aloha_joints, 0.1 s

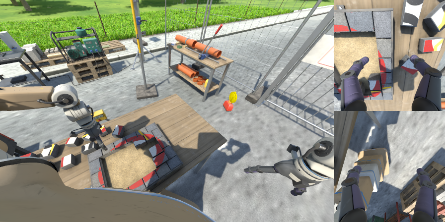R joints 107 46 -118 126 -70 0 -95, 307 -295 1007, 0 0 -100, -14 -99 0, 126, tips 0 -74 146, 0 74 147. L joints 83 80 -108 115 -67 -12 -4, 251 465 922, 0 0 -100, 59 81 0, 98, tips 0 58 146, 0 -57 147. Torso joints 614. Base. Camera 90 30 1484, 64 24 -73, 35 -94 0
[1.442, 1.404, -1.883, 2.004, -1.167, -0.203, -0.073, 0.78, 0.000, 0.058, 0.146, 0.000, -0.057, 0.147, 1.875, 0.804, -2.068, 2.205, -1.225, 0.004, -1.651, 1.00, 0.000, -0.074, 0.146, 0.000, 0.074, 0.147, 0.614, 0.000, 0.000, 0.000]

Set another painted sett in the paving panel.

[1.443, 1.400, -1.882, 2.006, -1.171, -0.204, -0.066, 0.79, 0.000, 0.058, 0.146, 0.000, -0.058, 0.147, 1.874, 0.809, -2.070, 2.201, -1.223, 0.004, -1.660, 1.00, 0.000, -0.074, 0.146, 0.000, 0.074, 0.147, 0.614, -0.021, 0.029, 0.001]
